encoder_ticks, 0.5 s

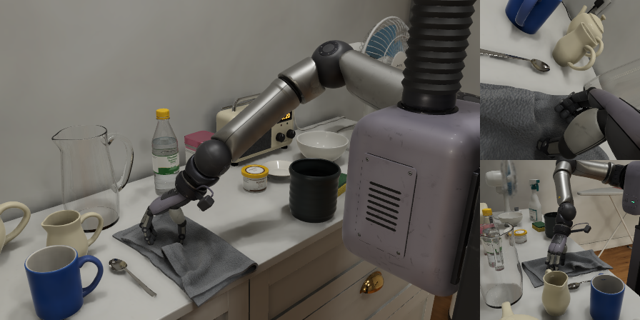R joints 106 13 52 97 -118 -28 63, 498 105 18, 1 1 -100, 72 69 1, 44, tips 13 11 105, 18 68 105, 3 68 106, -10 68 103. Torso joints 722. Camera -201 529 516, 69 -62 -38, -67 -74 0
3251,2199,2643,3152,709,1732,2766,44,13,11,105,18,68,105,3,68,106,-10,68,103,722

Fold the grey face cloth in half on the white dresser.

3282,2308,2590,3194,702,1769,2734,44,13,11,105,18,68,105,3,67,105,-10,67,103,722
